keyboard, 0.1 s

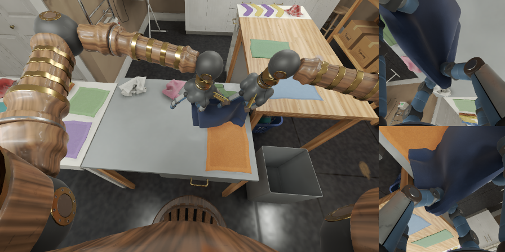R 252 562 487, -8 94 33, -24 -34 91, 3, tips 0 -8 177, 116 0 177, 0 15 178, -116 0 177. L 33 561 480, -8 94 33, 24 34 -91, 3, tips 0 8 175, 124 0 174, 2 -15 175, -115 0 177. Base. Head 5 58. Camera 1671, 0 85 53, 100 0 0

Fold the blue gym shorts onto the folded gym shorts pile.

R> x3 L> x3 B 0 -4 0.1
